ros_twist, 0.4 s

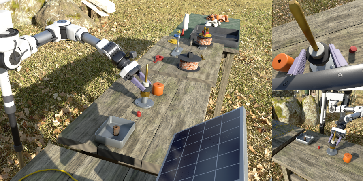R 847 54 94, 76 -28 -58, -35 -94 -1, 54. Camera 865 -1024 612, -5 89 -45, 99 8 6

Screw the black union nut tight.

twist: {linear: {x: 0.002, y: 0.002, z: 0.000}, angular: {x: -0.01, y: -0.01, z: -0.55}}
gripper: {position: 0.044}
